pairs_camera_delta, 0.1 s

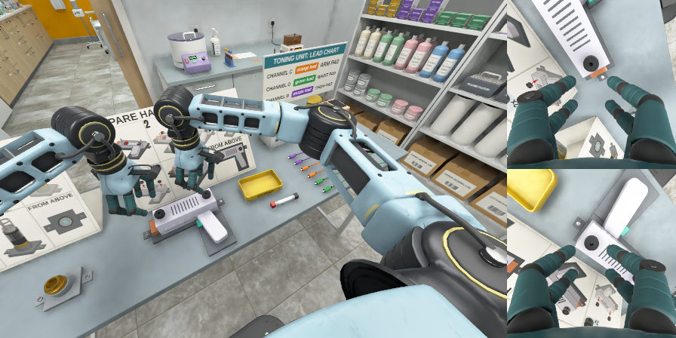R -152 33 530, 1 70 71, -36 67 -65, 39, tips 19 -28 132, 19 27 132, -19 27 132, -19 -27 132. L -290 85 481, 0 70 72, -1 72 -70, 38, tips 19 27 131, 19 -27 132, -19 -27 132, -19 27 132. Base. Camera 533, 0 -70 -72

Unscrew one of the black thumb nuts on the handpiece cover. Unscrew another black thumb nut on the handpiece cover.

R: position x=-22 y=+4 z=+3 rotation rx=+0.5 ry=+0.3 rz=+0.8 grip=-15 thumb thumb_x=+0 thumb_y=+10 thumb_z=-2 index index_x=+0 index_y=-12 index_z=-3 middle middle_x=+0 middle_y=-12 middle_z=-3 ring ring_x=+0 ring_y=+12 ring_z=-3 | L: position x=-4 y=+3 z=+3 rotation rx=-0.1 ry=+8.7 rz=+8.9 grip=-15 thumb thumb_x=+0 thumb_y=-10 thumb_z=-2 index index_x=+0 index_y=+12 index_z=-3 middle middle_x=+0 middle_y=+12 middle_z=-3 ring ring_x=+0 ring_y=-12 ring_z=-3 | base forward=+0 left=+0 turn_left=+0.0
